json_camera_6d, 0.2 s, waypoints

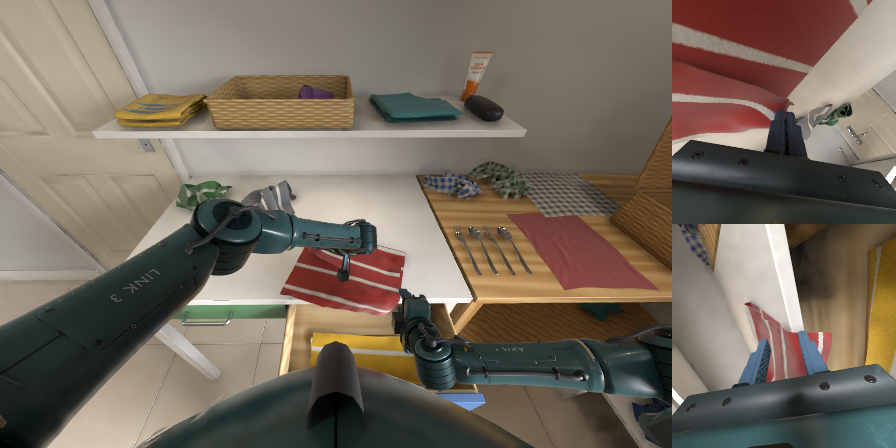R 170 195 601, 3 -16 99, -1 99 16, 38. L -55 64 707, -56 15 82, -80 -34 -49, 2. Base. Head 0 43. Camera 1403, 0 -73 -68
{"right": {"position": [0.170, 0.195, 0.601], "rotation": [1.000, 0.016, -0.026, -0.012, 0.986, 0.164], "gripper": 0.038}, "left": {"position": [-0.055, 0.064, 0.707], "rotation": [-0.203, 0.929, -0.311, -0.805, -0.339, -0.487], "gripper": 0.002}, "base": [0.000, 0.000, 0.000], "head": [0.000, 0.750]}

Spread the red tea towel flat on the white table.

{"right": {"position": [0.170, 0.195, 0.601], "rotation": [1.000, 0.016, -0.026, -0.012, 0.986, 0.164], "gripper": 0.038}, "left": {"position": [-0.054, 0.069, 0.709], "rotation": [-0.207, 0.927, -0.312, -0.800, -0.344, -0.492], "gripper": 0.000}, "base": [0.000, 0.000, 0.000], "head": [0.002, 0.748]}
